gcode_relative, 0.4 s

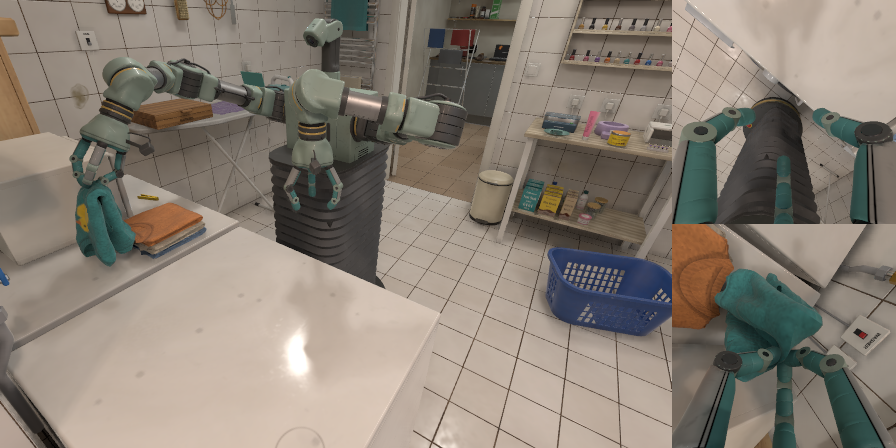R 758 -125 1051, 59 -2 -81, 81 -3 59, 1, tips 0 -11 143, 4 4 142, -6 4 142. L 453 246 1000, 0 0 -100, 94 -34 0, 74, tips 0 45 146, 39 -22 147, -39 -23 146. Base. Camera 1040 688 1368, -72 -46 -51, -55 83 2

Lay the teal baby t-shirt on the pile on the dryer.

T1 G91 G1 X-34.7 Y0.1 Z-10.6 A0.0 B0.0 C0.0 S16.2
T2 G91 G1 X0.0 Y0.0 Z0.0 A0.0 B0.0 C0.0 S74.0
